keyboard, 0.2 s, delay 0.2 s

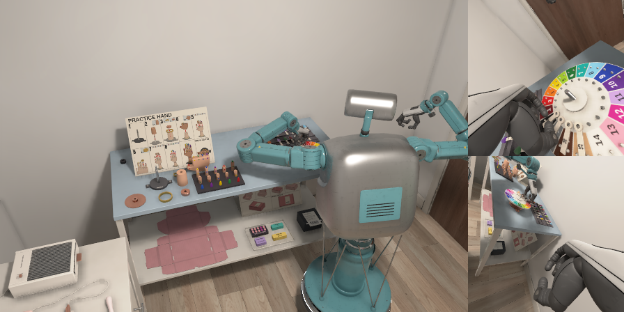R 875 1055 1704, 0 100 0, -81 0 59, 8, tips 17 31 106, 18 63 108, 6 43 74. L 339 1164 1725, -2 100 3, -76 0 -65, 5, tips 17 -31 107, 18 -59 108, 7 -43 69. Base. Camera 1221, -1 58 81, 100 2 0

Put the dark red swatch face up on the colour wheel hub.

L> r11 w1 z2 middle 0 -1 1
